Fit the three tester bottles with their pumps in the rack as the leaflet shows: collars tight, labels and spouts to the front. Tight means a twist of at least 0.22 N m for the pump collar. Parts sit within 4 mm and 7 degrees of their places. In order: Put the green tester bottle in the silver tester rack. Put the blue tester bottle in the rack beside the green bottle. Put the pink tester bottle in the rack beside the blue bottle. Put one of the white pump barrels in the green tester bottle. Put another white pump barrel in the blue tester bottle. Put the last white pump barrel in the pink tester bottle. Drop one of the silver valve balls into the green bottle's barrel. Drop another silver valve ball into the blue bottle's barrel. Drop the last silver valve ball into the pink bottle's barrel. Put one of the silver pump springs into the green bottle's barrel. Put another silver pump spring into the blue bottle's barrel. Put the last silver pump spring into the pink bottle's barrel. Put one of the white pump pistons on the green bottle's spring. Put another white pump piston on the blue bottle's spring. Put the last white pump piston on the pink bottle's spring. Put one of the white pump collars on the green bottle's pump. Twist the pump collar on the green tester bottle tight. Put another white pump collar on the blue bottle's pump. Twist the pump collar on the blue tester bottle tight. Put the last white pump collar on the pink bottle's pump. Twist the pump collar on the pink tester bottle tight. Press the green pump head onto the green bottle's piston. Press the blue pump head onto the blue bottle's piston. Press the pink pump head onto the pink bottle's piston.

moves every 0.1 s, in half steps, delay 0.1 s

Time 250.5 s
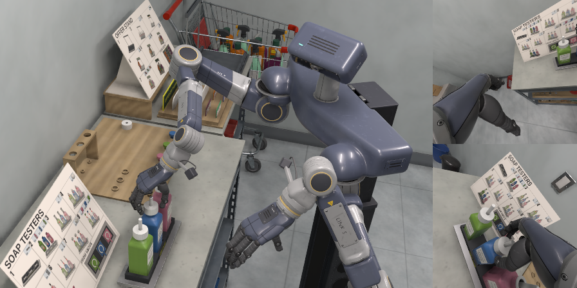C535 R472768559500600501411500454050t515514624i524579625m506579625r490541564l478540557e490694645 L538720473500600500595500530096t515512623i521394624m504394625r487393622l472396602e603729454

R499498502498426501500
R498498501498434501500l501500501e509524539
R498498501498436501500r500499501
R501498502498436501500
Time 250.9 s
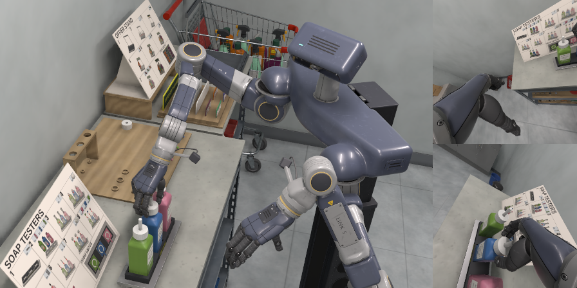C535 R471768559500600500450500413050t515514624i524579625m506579625r490541565l478540559e494697657 L538720473500600500595500530096t515512623i521394624m504394625r487393622l472396602e603729454

R501500502500434500500l500499501e494556508
R501500502500432500500
R502500501500424500500e487564479
R502500501500414500500
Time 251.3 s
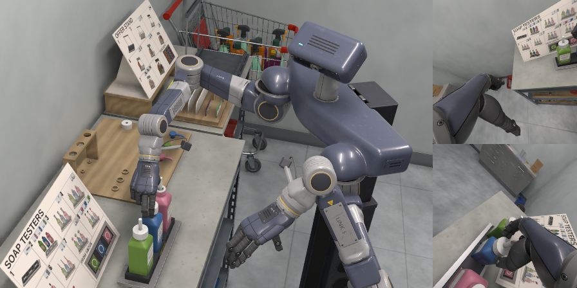C535 R471768559500600500499500400050t515514624i524579625m506579625r490540566l478539560e493709660 L538720473500600500595500530096t515512623i521394624m504394625r487393622l472396602e603729454

R502500501500404500500e474540433
R503500503501394502500
R502498501501390502500e472504391
R502498501502388501500
